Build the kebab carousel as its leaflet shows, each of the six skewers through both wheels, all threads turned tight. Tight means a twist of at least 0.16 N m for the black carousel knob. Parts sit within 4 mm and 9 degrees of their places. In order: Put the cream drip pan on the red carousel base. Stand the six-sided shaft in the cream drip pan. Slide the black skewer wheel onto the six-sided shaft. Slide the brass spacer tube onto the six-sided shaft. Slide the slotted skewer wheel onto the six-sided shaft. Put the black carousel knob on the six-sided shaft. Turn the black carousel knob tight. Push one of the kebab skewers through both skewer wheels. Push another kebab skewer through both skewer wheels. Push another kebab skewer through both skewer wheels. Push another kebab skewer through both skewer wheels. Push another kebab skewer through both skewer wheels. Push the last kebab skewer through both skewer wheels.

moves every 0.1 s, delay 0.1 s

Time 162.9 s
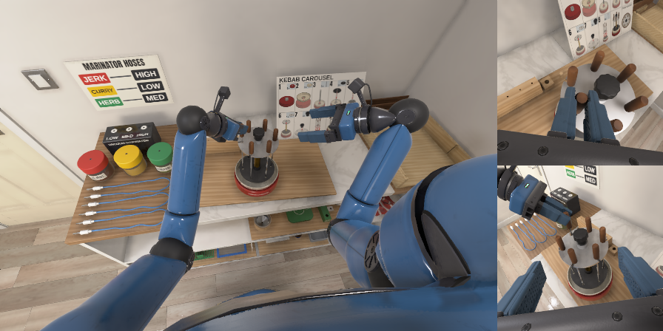C554 R542608363423549540546500589094e566643296 L497628380548566558577500436016e456634281

hold
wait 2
L500500500
L500501500
L500503500
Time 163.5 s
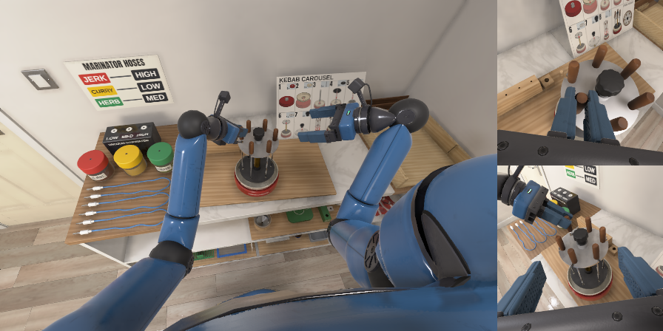C554 R542608363423549540546500589094e566643296 L497630380548566558577500436016e455635280

L500504499
L500505499
L500505499
L500506500
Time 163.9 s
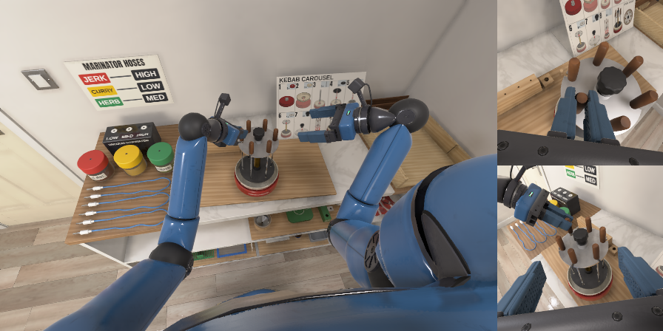C554 R542608363423549540546500589094e566643296 L497632379548566558577500436016e455635279

L500506500
L500505500
L500503500
hold
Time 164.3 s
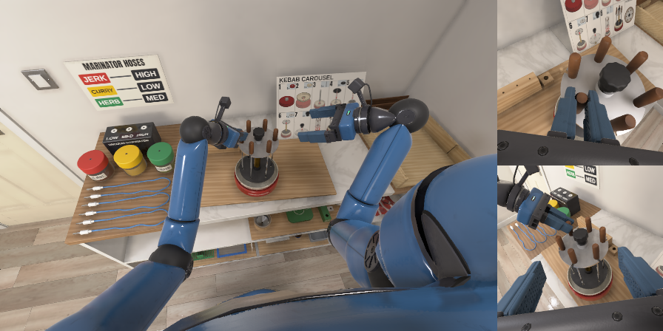C554 R542608363423549540546500589094e566643296 L497634380548566558577500436016e455636278

hold
L500500499500500500517
hold
hold
hold
